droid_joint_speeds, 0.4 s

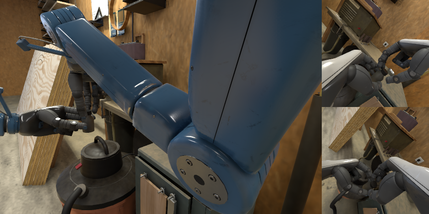R joints 20 5 -50 113 -7 -96 44, 588 93 175, 0 0 -100, 100 10 0, 41, tips 22 35 176, 34 97 178, 8 97 178, -14 57 86, -31 57 78. L joints -9 22 -10 99 99 -40 0, 587 104 128, 1 -98 -20, -100 -1 2, 33, tips 21 -40 176, 34 -94 178, 9 -94 178, -15 -61 80, -31 -59 72. Torso joints 399. Camera 53 -195 345, 96 5 -26, 6 -100 3

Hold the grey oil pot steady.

[0.00, 0.04, 0.05, 0.05, 0.14, 0.06, -0.05, 0.64, 0.000, -0.010, 0.003, 0.000, 0.013, 0.001, 0.001, 0.012, 0.001, 0.001, -0.001, 0.005, 0.001, 0.000, 0.011, 0.00, -0.01, 0.01, -0.01, 0.02, -0.01, -0.01, 0.87, 0.002, 0.001, 0.001, 0.000, 0.000, 0.000, 0.000, 0.000, 0.000, 0.000, 0.000, 0.000, 0.000, 0.000, 0.000, 0.000]
